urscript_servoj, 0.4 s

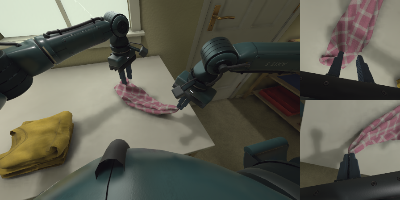R joints 102 65 -96 139 -91 80 -51, 335 -193 900, 17 12 -98, 79 57 21, 1. L joints 92 5 -85 65 89 -95 -70, 525 -17 910, 0 -1 -100, -75 66 -1, 31. Torso joints 303. Base. Head -14 48. Camera 105 -19 1228, 64 -16 -75, -24 -97 0
servoj([1.7726, 1.1283, -1.6795, 2.4240, -1.5890, 1.3920, -0.8913]) # right
rq_move(252) # right
servoj([1.6013, 0.0845, -1.4814, 1.1420, 1.5618, -1.6585, -1.2293]) # left
rq_move(184) # left
set_torso([0.303])
set_base([0.000, 0.000, 0.0000])
set_head([-0.2409, 0.8457])

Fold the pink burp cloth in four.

servoj([1.7727, 1.1274, -1.6794, 2.4234, -1.5879, 1.3927, -0.8914]) # right
rq_move(255) # right
servoj([1.5949, 0.0564, -1.4870, 1.0985, 1.5556, -1.6575, -1.3013]) # left
